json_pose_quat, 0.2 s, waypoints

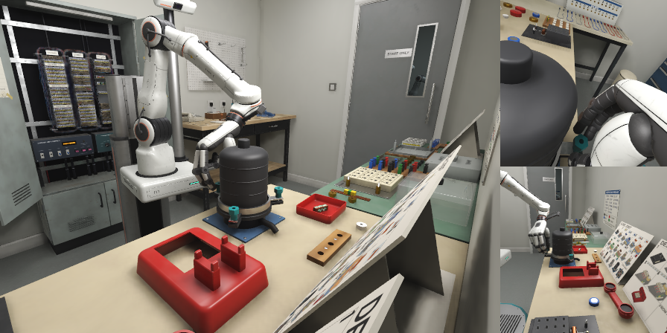R 490 39 88, 24 -6 -97, -24 -97 0, 30, tips 21 41 177, 33 92 178, 9 93 178, -14 57 92, -30 56 83. Base. Camera 1123 -361 361, -74 61 -29, 63 77 1
{"arm": {"position": [0.490, 0.039, 0.088], "rotation": [0.017, 0.985, -0.120, 0.125], "gripper": 0.030, "thumb": [0.021, 0.041, 0.177], "index": [0.033, 0.092, 0.178], "middle": [0.009, 0.093, 0.178], "ring": [-0.014, 0.057, 0.092], "little": [-0.030, 0.056, 0.083]}, "base": [0.000, 0.000, 0.000]}

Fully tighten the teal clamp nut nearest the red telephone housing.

{"arm": {"position": [0.491, 0.039, 0.092], "rotation": [0.018, 0.985, -0.117, 0.125], "gripper": 0.029, "thumb": [0.020, 0.041, 0.176], "index": [0.034, 0.091, 0.178], "ring": [-0.014, 0.057, 0.094]}}
